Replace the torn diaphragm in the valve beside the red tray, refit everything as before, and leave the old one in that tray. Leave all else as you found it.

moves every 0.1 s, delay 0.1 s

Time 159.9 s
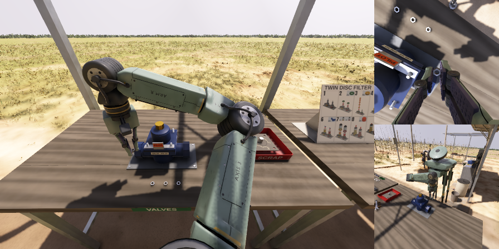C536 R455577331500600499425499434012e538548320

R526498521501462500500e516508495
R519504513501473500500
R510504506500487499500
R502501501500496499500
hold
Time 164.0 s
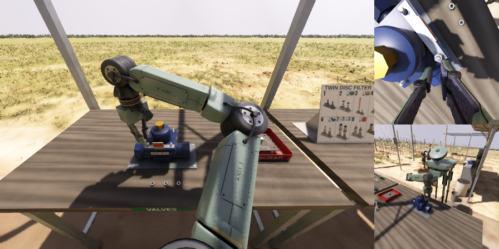C536 R458579341503600503440504420015e540548319

R524501482
R519506486
R504508497
R489507508
R478506517
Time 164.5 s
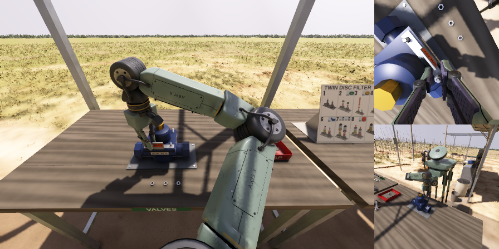C536 R465580336502600504440504420015e546551317

R475501520
R482495515
R494492507
R511492494
R521495484
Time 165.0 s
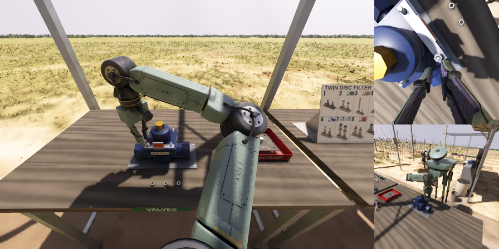C536 R458579341503600503440504420015e540549320

R524501482
R518506487
R504509497
R489508508
R478506516
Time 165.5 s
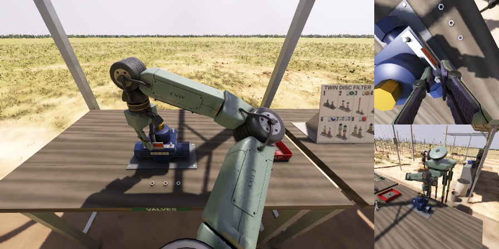C536 R466580335502600504440504420014e547551316

R474504520
R481500515
R493496506
R510495494e510496493
R521495485e521497487
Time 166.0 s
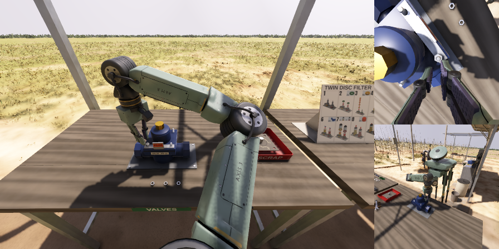C536 R458580341503600503440504420015e540549319

R523501483
R518506486
R504508497
R490508507
R478505517
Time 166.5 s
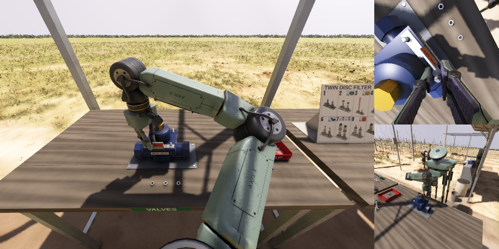C536 R466580335503600504440505420015e547550316

R475501520
R482495515
R494492507
R511492494
R521495484
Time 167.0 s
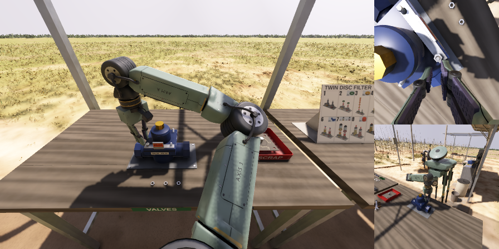C536 R458580341503600503440504420015e539549320

R524501482
R518506486
R504509497
R490508508
R478506517
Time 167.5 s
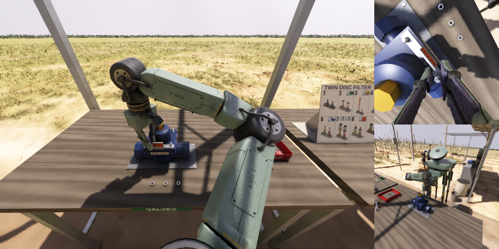C536 R465581336502600504440504420014e546551317

R474504521
R481500515
R493497506
R507496493
R516497485
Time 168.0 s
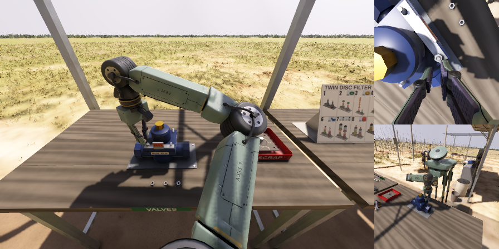C536 R458580341503600503440504420015e540549320

R514499488
hold
R500500499
hold
hold
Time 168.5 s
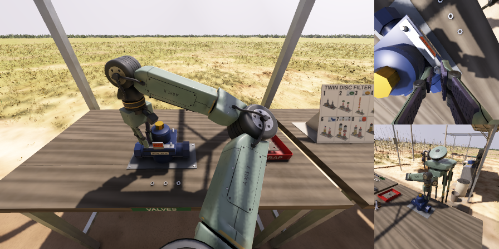C536 R462580337503600503440504420015e543550318

hold
R508501496
R514503493e514501492
R507506498
R492508507
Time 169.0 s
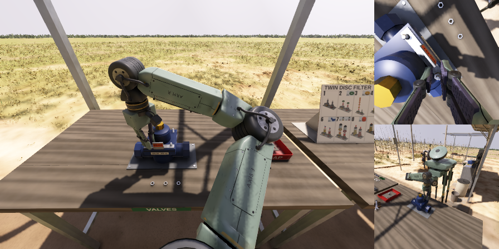C536 R466580335503600504440505420015e546550316

R479506515
R475504520
R482500515
R494496506
R510495493
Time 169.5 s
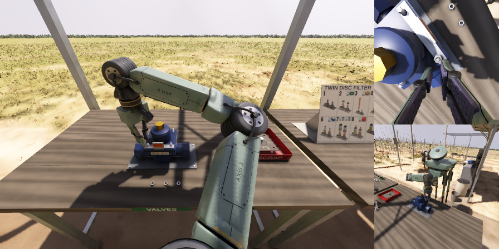C536 R458580341503600503440504420015e539549320

R521495484
R523501483
R518506487
R504508497
R490507508
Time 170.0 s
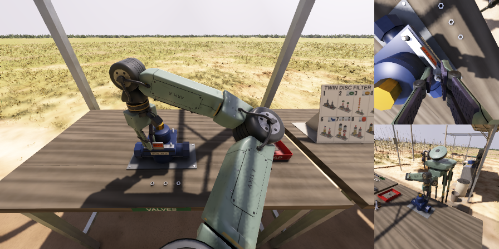C536 R466581335502600504440504420015e547551316

R478506516
R474504520
R481499515
R493496507
R510495494
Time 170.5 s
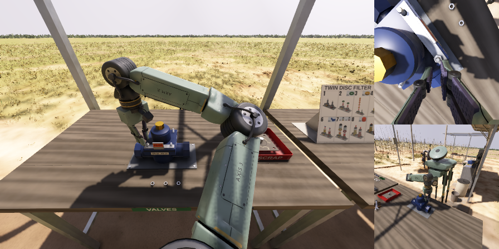C536 R458581341503600503440504420015e539549320

R521496484
R523501483
R518505487e519502489
R504508497
R490508507
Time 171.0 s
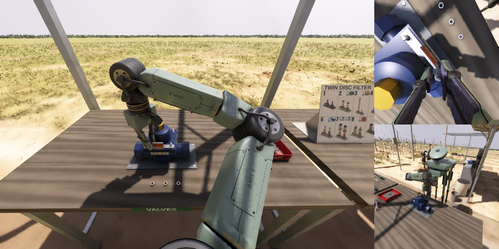C536 R466581335503600504440505420014e547550316

R478506516
R474504521
R481500516
R493497507
R509495494
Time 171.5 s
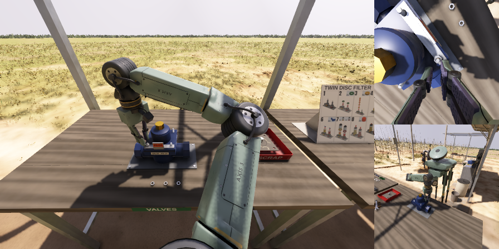C536 R458581341503600503440504420015e539549320

R521495484
R523500483
R518505487
R503508497
R490508507
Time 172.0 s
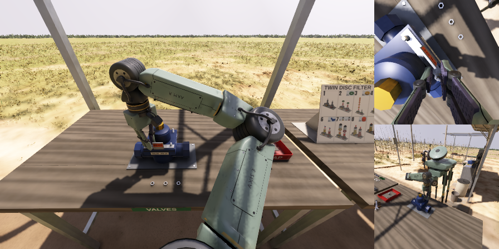C536 R466581335503600504440505420014e547551316

R479506516
R474504521
R481500515
R493497506
R507496494
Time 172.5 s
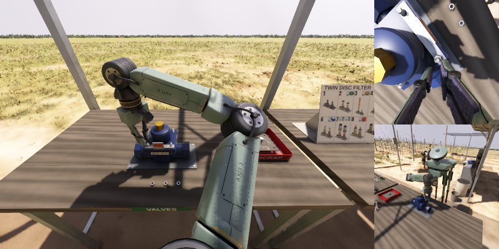C536 R458581341503600503440504420015e539549320

R516497485
R514499487
hold
hold
hold
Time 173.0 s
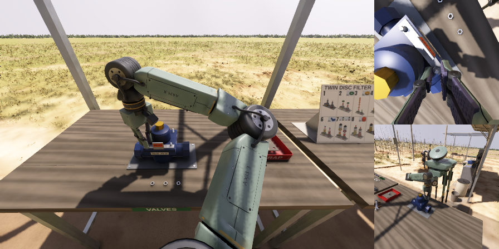C536 R462580337503600504440505420015e544550318

R500500500500514500504
R500500500501530501500e503484491
R500500500501541501500
R501500500501542501500
R500504500501533501500
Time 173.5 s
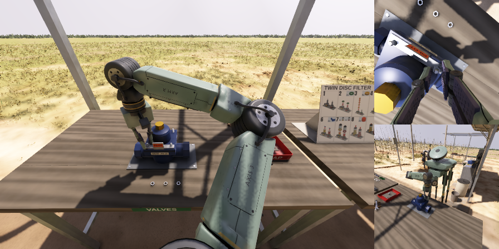C536 R462580337504600503409504458019e544543314

R500507501501521501500
R500506500500510501500
hold
hold
hold
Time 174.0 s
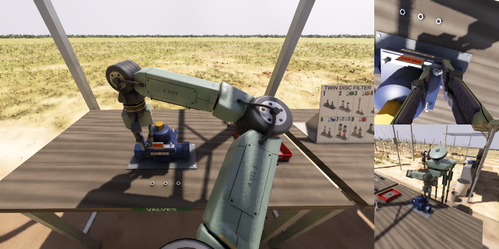C536 R462582337503600503403504477019e545542313

R500501500500500500481
hold
hold
hold
hold
hold
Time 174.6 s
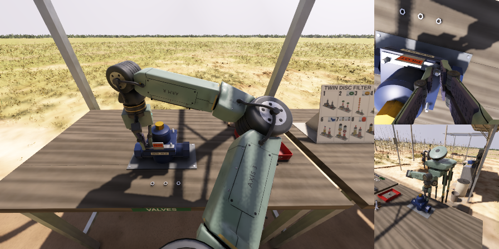C536 R462583337503600503403504477012e545542313

R500500500500507500500
R500500500501521501500
R500500500501532501500e501496497
R500499500501536501500e500496497
R500499500501530501500
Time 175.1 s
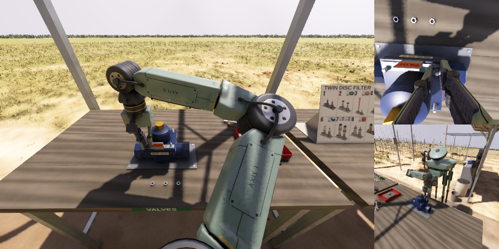C536 R462583337503600503400503507011e545540312

hold
R500500500501505500500
hold
hold
hold
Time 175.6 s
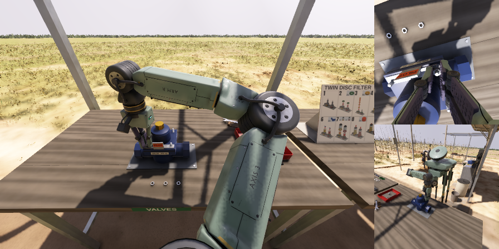C536 R462582337503600503404502527012e545538310

R500500500500500500510
R500500500500500500507
hold
hold
R500494500
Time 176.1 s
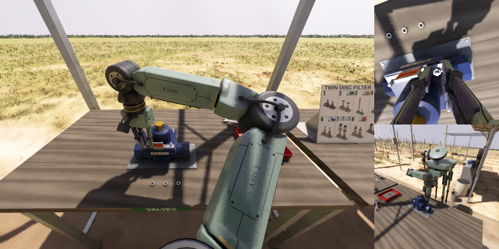C536 R462582337503600503404502527019e545538310

R500484499499501501500
R494483491499502501500e496500503
R486491477499504501500e492507510
R477505462499506501500e490504509
R473516449499508501500e486508513
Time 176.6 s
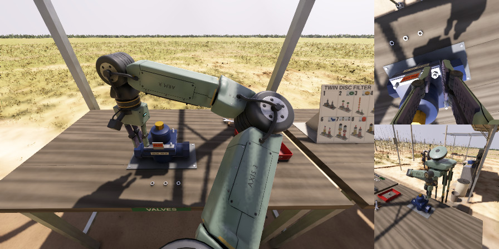C536 R459577331502600502405501531019e544538312

R478525447499509501500e489509512
R491530456498508501500e499510507
R510532470498508501500
R530533484499508501500
R547534497499509501500
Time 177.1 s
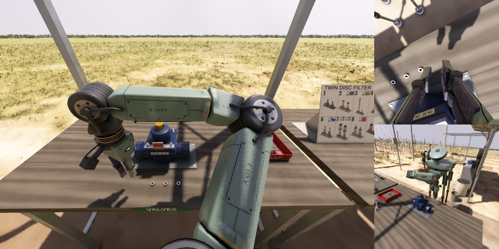C536 R457593309501600501411500546019e546544314

R556532508499509501500e557529469
R553527512499508500500e552519462
R543520511500506500500
R527511508500504499500
R513505504500502499500
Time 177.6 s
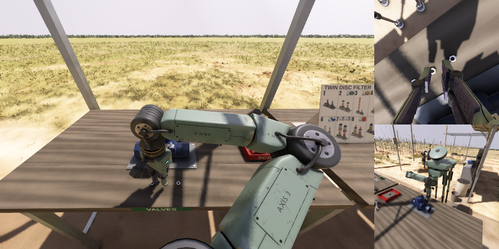C536 R479605313499600500417499556019e566553300

hold
R499500500
hold
R500503500500500500505
R500508500
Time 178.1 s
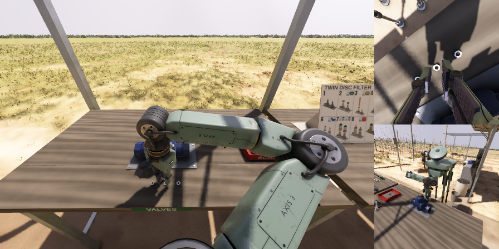C536 R480606314500600500418500557019e568555298

R500512500
R499513500
R500510500
R500505500
hold
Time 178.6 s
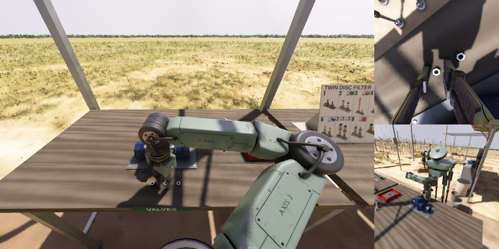C536 R480611314500600500418500557024e569557299

hold
R500500500500499500483
hold
hold
hold
hold
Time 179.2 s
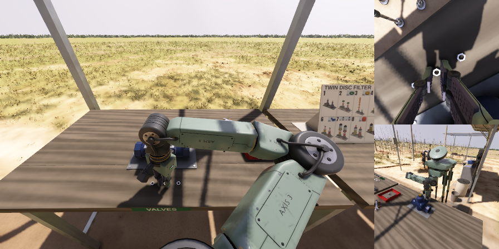C536 R480611314500600500417500556012e569557299

hold
R500498500
R500489500500501500500
R502479501500502500500
R511467505500504500500
